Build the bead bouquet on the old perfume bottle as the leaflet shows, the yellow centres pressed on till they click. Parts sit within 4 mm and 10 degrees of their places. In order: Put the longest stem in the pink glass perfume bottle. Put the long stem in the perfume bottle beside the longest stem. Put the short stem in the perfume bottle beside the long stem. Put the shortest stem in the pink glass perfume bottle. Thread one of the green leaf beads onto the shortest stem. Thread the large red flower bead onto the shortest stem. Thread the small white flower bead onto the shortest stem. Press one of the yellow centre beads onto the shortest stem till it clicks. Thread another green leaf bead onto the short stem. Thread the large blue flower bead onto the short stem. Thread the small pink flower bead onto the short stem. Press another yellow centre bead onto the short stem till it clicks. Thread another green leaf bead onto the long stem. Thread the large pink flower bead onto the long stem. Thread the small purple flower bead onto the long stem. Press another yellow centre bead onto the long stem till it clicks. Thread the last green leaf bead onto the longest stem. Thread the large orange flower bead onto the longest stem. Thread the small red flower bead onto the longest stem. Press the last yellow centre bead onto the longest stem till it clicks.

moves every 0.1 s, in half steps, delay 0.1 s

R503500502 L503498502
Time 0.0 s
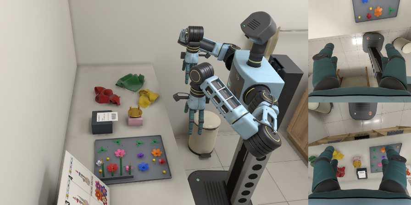C536 R556666544500600500502500400112t519434631i519566631m481566631r481434631e559645613 L551669458500600500498500600112t519566631i519434631m481434631r481566631e601648411

B501500496
B503499486
B505497472
B507495459
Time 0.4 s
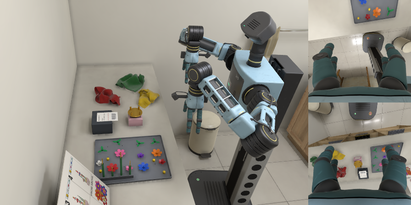C536 R556666548500600501498501400112t519434631i519566631m481566631r481434631e561645617 L547669462500600500502500600112t519566631i519434631m481434631r481566631e594648414

B509494447
B511494438
B513493431
R503498499 B513492427
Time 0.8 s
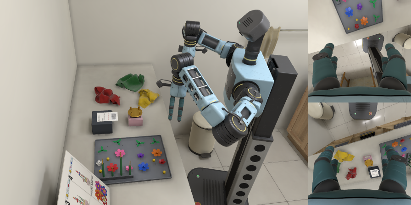C536 R555666567500600500480500402112t519434631i519566631m481566631r481434631e573645633 L531669483500600500520500598112t519566631i519434631m481434631r481566631e569648427

B513492425
B513492426
B513492430
B511493438
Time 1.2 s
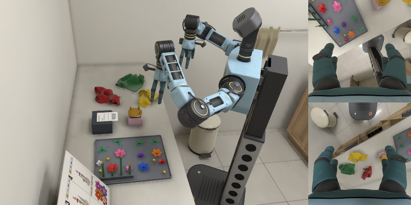C536 R559666589500600500459500409112t519434631i519566631m481566631r481434631e591645649 L517669513500600500541500591112t519566631i519434631m481434631r481566631e542648449

B509494447
B507496458
B505497471
B503499485
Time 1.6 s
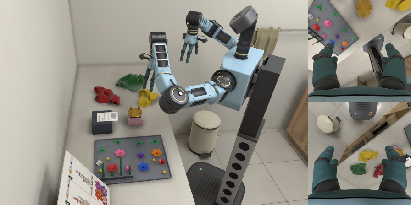C536 R563666601500600500448500415112t519434631i519566631m481566631r481434631e603645656 L512669531500600500552500585112t519566631i519434631m481434631r481566631e529648465

L501500498
hold
hold
hold
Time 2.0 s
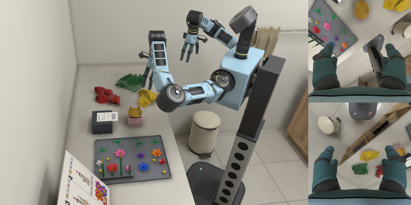C536 R563666601500600500447500415112t519434631i519566631m481566631r481434631e604645657 L512669532500600500553500585112t519566631i519434631m481434631r481566631e528648466

hold
L492502494
L475504483499496502500
L450510463500488500500
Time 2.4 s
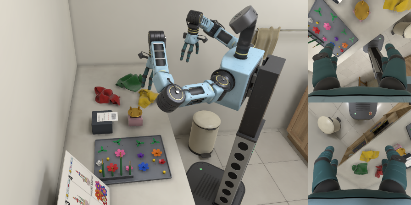C536 R563666602500600500447500415112t519434631i519566631m481566631r481434631e604645657 L510669531500600500552500585112t519566631i519434631m481434631r481566631e528649465

L431516445500478500500
L418520429500470500500
L414522417499464502500
L415522408499462502500
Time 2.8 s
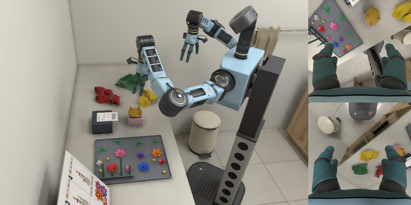C536 R563666602500600500447500415112t519434631i519566631m481566631r481434631e604645657 L496673519501600500538499593112t519566631i519434631m481434631r481566631e531651461

L423522401498462503500
L429520395498464503500
L435520390498464503500
L442520387499466502500
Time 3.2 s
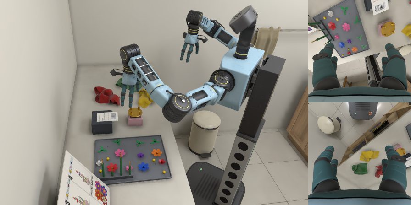C536 R563666602500600500447500415112t519434631i519566631m481566631r481434631e604645657 L482677501501600500516499599112t519566631i519434631m481434631r481566631e535654456

L450520383499466502500
L456518380498466503500
L462516379498468503500
L472516389498474503500
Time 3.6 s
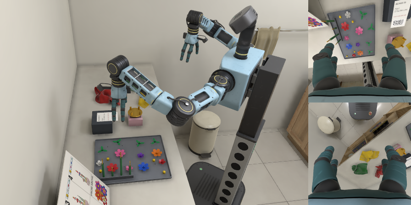C536 R563666602500600500447500415112t519434631i519566631m481566631r481434631e604645657 L472680480501600501495499600112t519566631i519434631m481434631r481566631e538655453

L481512404498482503500
L488508429498490503500
L494504452
L500502476
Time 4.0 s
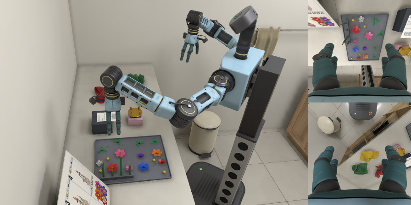C536 R563666602500600500447500415112t519434631i519566631m481566631r481434631e604645657 L469683465500600501487499599112t519566631i519434631m481434631r481566631e540655452

hold
hold
hold
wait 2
L503496502
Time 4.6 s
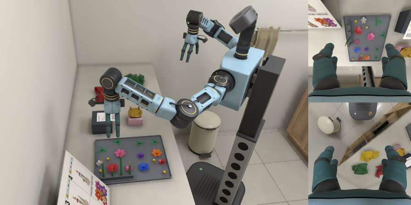C536 R563666602500600500447500415112t519434631i519566631m481566631r481434631e604645657 L469683464499600500486500599112t519566631i519434631m481434631r481566631e540655451

L505496503
hold
hold
hold
L507510490t500494500i500506500m500506500r500494500
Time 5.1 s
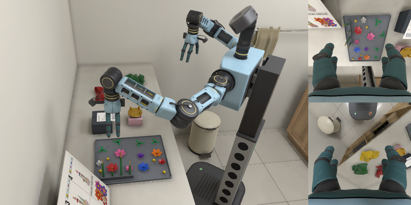C536 R563666602500600500447500415112t519434631i519566631m481566631r481434631e604645657 L469683464499600500486500599112t519566631i519434631m481434631r481566631e540655451

L509526480t500488500i500512500m500512500r500488500
L516552460500498500500t500488500i500512500m500512500r500488500
L520572443t500489500i500511500m500511500r500489500
L523582435500498500500t500489500i500511500m500511500r500489500
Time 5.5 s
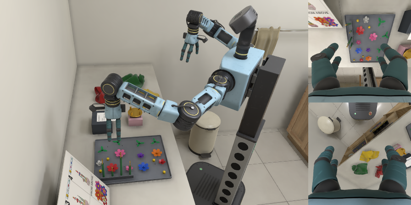C536 R563666602500600500447500415112t519434631i519566631m481566631r481434631e604645657 L471691458500600500486500599090t519552631i519447631m481447631r481553631e545657448

Re497500498 L522578440t500489500i500511500m500511500r500489500e535514478
L519558455t500489500i500511500m500511500r500489500
L512538472t500489500i500511500m500511500r500489500
L507518486t500489500i500511500m500511500r500489500
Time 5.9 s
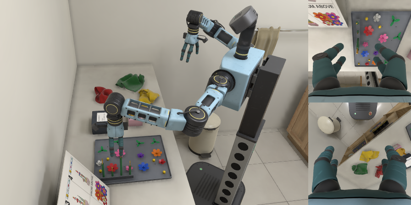C536 R563666601500600500447500415112t519434631i519566631m481566631r481434631e604645657 L474703449500600500486500599063t519539631i519459631m481459631r481541631e550659444

Lt500488500i500511500m500511500r500489500
Lt500488500i500512500m500512500r500488500
Lt500488500i500512500m500512500r500488500
L503498502t500494500i500512500m500512500r500488500
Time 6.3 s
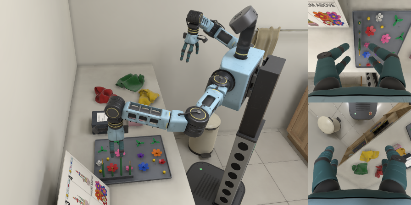C536 R563666602500600500447500415112t519434631i519566631m481566631r481434631e604645657 L474704448500600500485500599035t519524631i519472632m481472632r481528632e550659444

Lt500496499i500506499m500506499r500494499
Lt500497499i500503499m500503499r500497499
L503504502t500494499i500507498m500507498r500493498
L502530501t500498500i500505499m500505499r500496499
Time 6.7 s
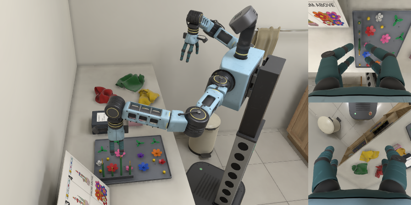C536 R563666602500600500447500415112t519434631i519566631m481566631r481434631e604645657 L474704448500600500485500599022t519518631i519480631m481480631r481520631e551659444

L502558501t500496499i500509498m500509498r500491498
L503570499t500503501i500498501m500498501r500502501
L503564499
L504550501
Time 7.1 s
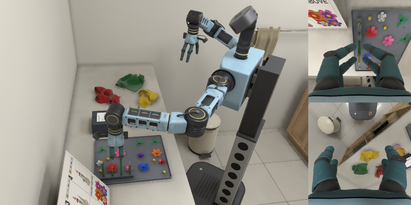C536 R563666602500600500447500415112t519434631i519566631m481566631r481434631e604645657 L474715448500600500485500599019t519518631i519483630m481483630r481517630e551659444

L503534502t500495500i500504501m500504501r500496501
L503516502i500504500m500504500r500496500
Lt500494500i500505500m500505500r500495500
Lt500495500i500505500m500505500r500495500
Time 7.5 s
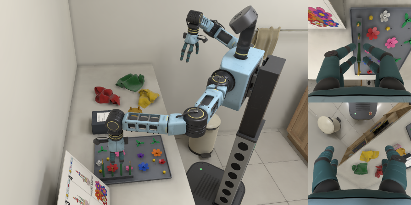C536 R563666602500600500447500415112t519434631i519566631m481566631r481434631e604645657 L474720448500600500485500599012t519514631i519485631m481485631r481515631e551659444

Lt500495500i500505500m500505500r500495500
Lt500494500i500505500m500505500r500495500
Lt500495500i500505500m500501500r500499500
Lt500495500i500505500
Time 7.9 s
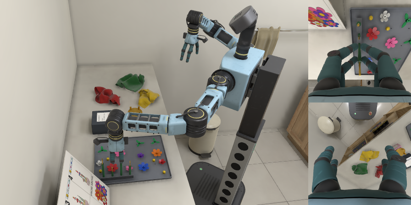C536 R563666602500600500447500415112t519434631i519566631m481566631r481434631e604645657 L474720448500600500485500599000t519507631i519491631m481488632r481512632e551659444

L502494501t500499500i500503500m500502499r500498499
L503482499t500497498i500505497m500508497r500492497
L503468502t500494496i500509495m500512495r500488495
L504458508t500491495i500513493m500516493r500484493
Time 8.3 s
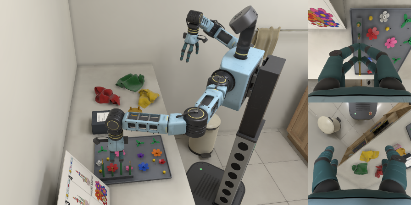C536 R563666602500600500447500415112t519434631i519566631m481566631r481434631e604645657 L474717448500600500485500599000t519505631i519493631m481489631r481511631e551659444

L505456521t500492496
L506458551i500512494
L507462582
L507466609
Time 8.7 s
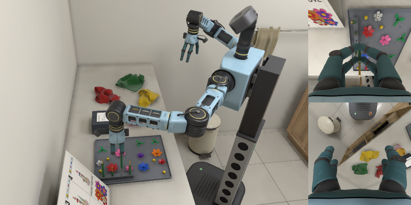C536 R563666602500600500447500415112t519434631i519566631m481566631r481434631e604645657 L474710456499600500485500599000t519505630i519493630m481490631r481510631e551658444

L509468625
L511470632
L511472632
L511472632
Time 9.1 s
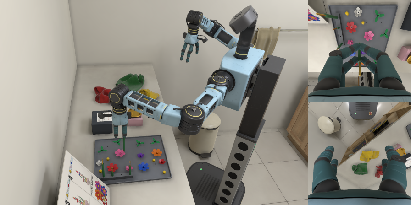C536 R563666602500600500447500415112t519434631i519566631m481566631r481434631e604645657 L476705479499600499485501599000t519505630i519494630m481490631r481510631e545658447

L510472633
L510472633
Re498502499 L510474633e441486554
L512474634
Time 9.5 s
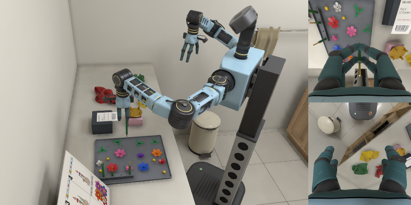C536 R563666602500600500447500415112t519434631i519566631m481566631r481434631e604645657 L477700503500600499485501599000t519505630i519494630m481490631r481510631e536657455

L510472633
L510474633
L511478629
L512484620
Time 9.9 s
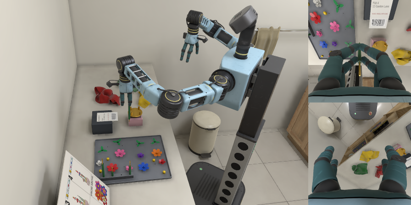C536 R563666602500600500447500415112t519434631i519566631m481566631r481434631e604645657 L478696527500600499485501599000t519505630i519494630m481490631r481510631e525654468

L511488604
L508494576
L506498548
L506500523
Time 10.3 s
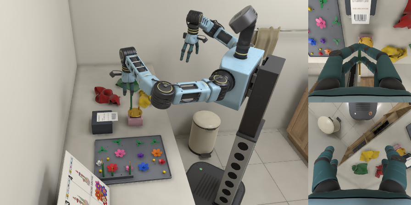C536 R563666602500600500447500415112t519434631i519566631m481566631r481434631e603645657 L479695542500600499485501599000t519505630i519494630m481490631r481510631e520653479

hold
L503498502
hold
hold
hold
